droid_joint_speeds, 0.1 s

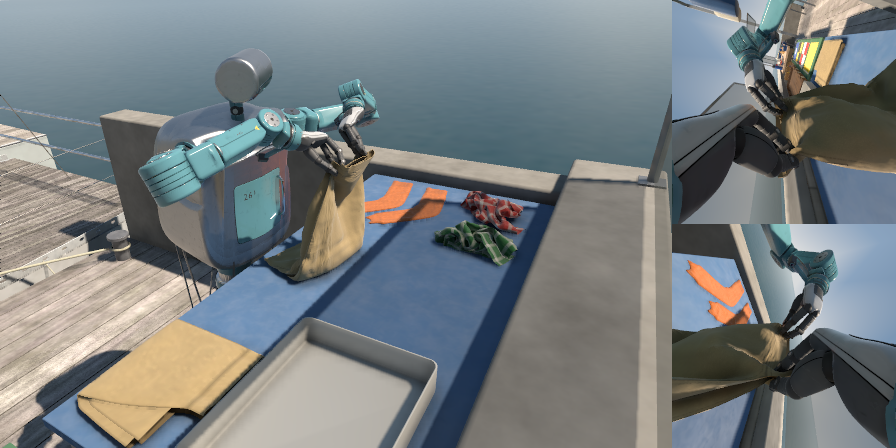R joints 120 40 -82 133 70 -46 11, 425 13 314, 58 24 -78, -4 96 27, 1, tips 15 36 125, 21 51 126, 3 52 126. L joints 89 72 -45 141 93 -54 -17, 416 152 313, 61 -17 -78, -8 96 -27, 0, tips 15 -34 125, 21 -48 125, 4 -48 126. Torso joints 231. Base. Camera 1093 -951 752, -51 73 -46, 83 56 -3

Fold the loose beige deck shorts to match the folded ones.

[-0.11, -0.02, -0.10, -0.11, 0.00, 0.06, -0.17, 1.00, 0.000, 0.000, 0.000, 0.000, 0.000, 0.000, 0.000, 0.000, 0.000, -0.18, -0.05, -0.08, -0.17, 0.03, 0.15, -0.27, 1.00, 0.000, 0.000, 0.000, 0.000, 0.000, 0.000, 0.000, 0.000, 0.000, 0.000, 0.000, 0.000, 0.00]
